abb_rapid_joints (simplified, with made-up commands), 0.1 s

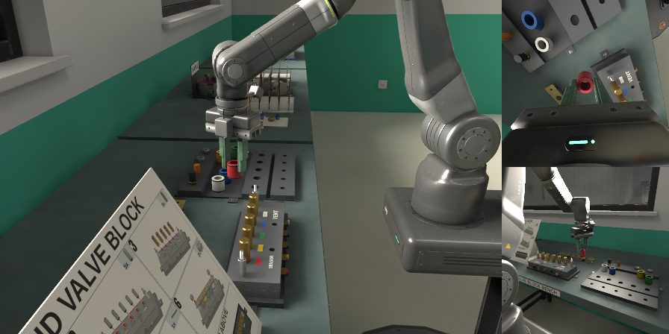R joints -12 33 89 -1 58 -52, 536 30 945, 0 -1 -100, -90 43 -1, 31. Torso joints 432. Base. Camera 413 902 1316, 9 -91 -40, -100 -9 -1
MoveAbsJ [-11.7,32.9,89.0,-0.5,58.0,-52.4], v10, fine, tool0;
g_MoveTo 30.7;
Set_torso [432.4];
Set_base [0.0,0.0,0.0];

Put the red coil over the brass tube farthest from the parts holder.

MoveAbsJ [-17.7,32.0,89.2,0.1,58.7,-51.7], v400, fine, tool0;
g_MoveTo 0.4;
Set_base [0.0,0.1,0.0];
